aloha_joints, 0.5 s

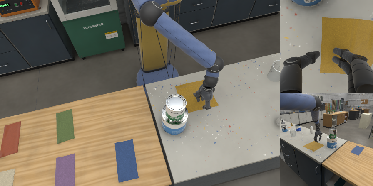R joints 90 -2 -127 55 -59 20 -27, 924 71 56, -2 0 -100, -100 0 2, 39, tips 0 -32 176, 15 30 178, -15 30 178. Torso joints 930. Camera 1514 -382 1210, -56 5 -83, 22 97 -9
[1.566, -0.037, -2.214, 0.960, -1.026, 0.358, -0.472, 0.26, 0.000, -0.032, 0.176, 0.015, 0.030, 0.178, -0.015, 0.030, 0.178, 0.930]

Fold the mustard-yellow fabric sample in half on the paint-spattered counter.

[1.562, -0.036, -2.214, 0.959, -1.022, 0.355, -0.472, 0.26, 0.000, -0.032, 0.176, 0.015, 0.030, 0.178, -0.015, 0.030, 0.178, 0.930]
